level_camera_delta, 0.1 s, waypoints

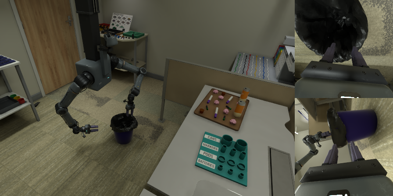R -486 1350 1394, 96 10 27, -10 100 -2, 41. L -144 1240 1517, -7 98 -17, 74 17 65, 52. Base. Camera 1581, 2 56 83, 100 -4 0

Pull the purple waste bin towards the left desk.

R499500499500499500500 L526505538494500502516 B500500500
